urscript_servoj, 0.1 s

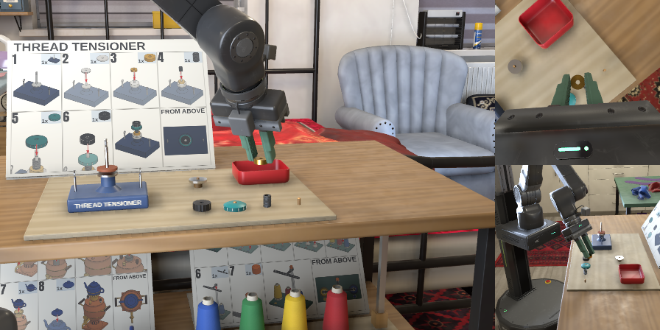R joints 19 41 83 22 28 144, 629 -214 97, 51 1 -86, 1 -100 -1, 22. Torso joints 416. Camera -282 -607 328, 88 40 -24, 42 -91 0
servoj([0.3257, 0.7130, 1.4557, 0.3859, 0.4899, 2.5096])
rq_move(204)
set_torso([0.416])

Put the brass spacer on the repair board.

servoj([0.3692, 0.7937, 1.3811, 0.3724, 0.4757, 2.5332])
rq_move(255)
